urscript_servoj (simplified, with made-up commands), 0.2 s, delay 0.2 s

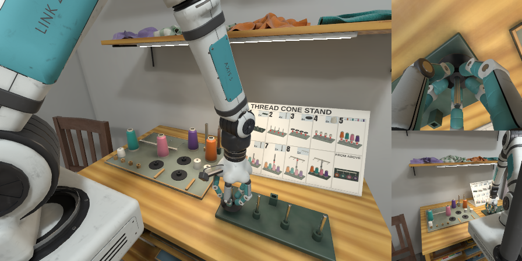R joints 28 28 125 0 27 -28, 428 -196 65, 0 0 -100, 100 0 0, 25, tips 0 -20 147, 18 -6 147, 12 17 147, -12 18 147, -20 -6 146. Torso joints 703. Base. Camera 11 -301 490, 80 43 -42, 46 -89 -3
servoj([0.4918, 0.4973, 2.1833, 0.0044, 0.4643, -0.4964])
rq_move(214)
set_thumb([0.000, -0.020, 0.147])
set_index([0.018, -0.006, 0.147])
set_middle([0.012, 0.017, 0.147])
set_ring([-0.012, 0.018, 0.147])
set_little([-0.020, -0.006, 0.146])
set_torso([0.703])
set_base([0.000, 0.000, 0.0000])

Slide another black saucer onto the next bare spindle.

servoj([0.4871, 0.3776, 2.1941, 0.0037, 0.5739, -0.4907])
rq_move(186)
set_thumb([0.000, -0.029, 0.146])
set_index([0.027, -0.009, 0.147])
set_middle([0.017, 0.024, 0.146])
set_ring([-0.018, 0.025, 0.146])
set_little([-0.029, -0.009, 0.146])
set_base([0.000, 0.000, -0.0001])
